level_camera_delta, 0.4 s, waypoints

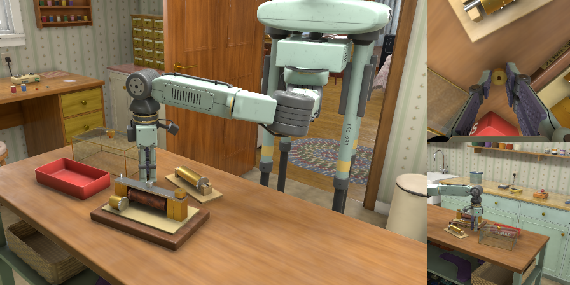R -168 452 918, -1 100 0, 21 0 -98, 23. Base. Camera 1331, 1 36 93, 100 -2 0

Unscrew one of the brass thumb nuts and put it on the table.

R501518501500516500493
